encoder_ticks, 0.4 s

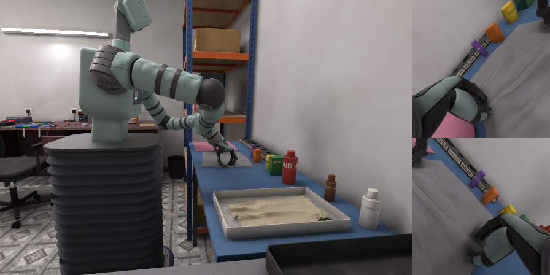R joints 80 31 -97 102 56 -87 134, 472 -27 13, 2 0 -100, 100 -2 2, 31, tips 12 13 104, 17 53 103, 4 60 104. L joints 26 37 -34 112 40 -90 74, 479 180 12, 2 1 -100, -100 3 -2, 15, tips 13 -27 103, 17 -54 105, 4 -55 104. Torso joints 242. Base. Camera 264 -927 308, 12 97 -19, 99 -12 1
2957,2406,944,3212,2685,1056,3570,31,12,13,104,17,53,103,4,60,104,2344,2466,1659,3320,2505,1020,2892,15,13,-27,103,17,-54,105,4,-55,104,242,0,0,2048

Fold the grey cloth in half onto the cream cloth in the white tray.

2953,2403,941,3204,2673,1058,3573,29,12,19,105,18,59,105,4,59,105,2344,2466,1658,3316,2503,1023,2890,16,13,-25,104,17,-55,105,4,-54,105,242,0,0,2048
